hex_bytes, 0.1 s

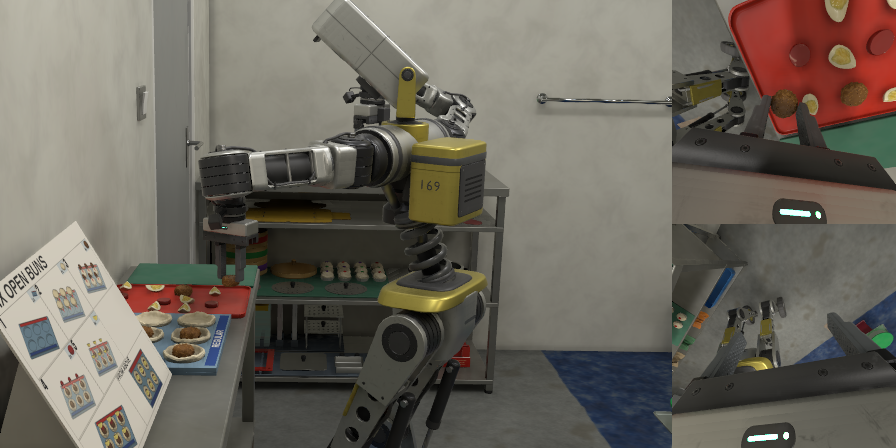R 98 294 2268, 0 100 0, 52 0 85, 110. L -211 507 1806, 0 100 1, -88 0 47, 35. Camera 1429, 1 21 98, 100 -3 0

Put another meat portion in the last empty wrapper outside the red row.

8008018008008008000009287B8801800800800B7A
